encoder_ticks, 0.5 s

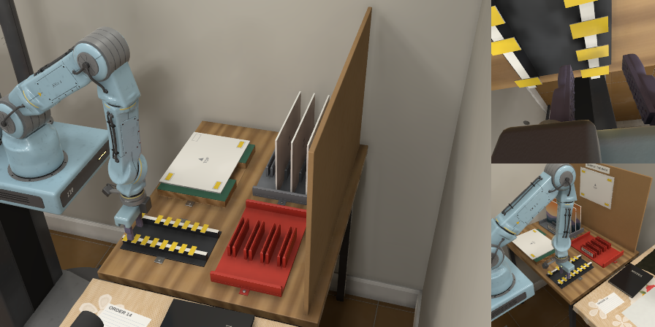R joints 11 49 3 138 19 -8 -24, 386 -51 65, 0 0 -100, 0 -100 0, 44. Torso joints 582. Base. Camera 1089 -1114 1181, -27 75 -60, 95 31 -4
2175,2600,2078,3619,2262,1957,1771,44,582,0,0,2048

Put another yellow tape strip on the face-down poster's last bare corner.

2199,2649,2103,3611,2327,1906,1725,44,581,0,0,2048
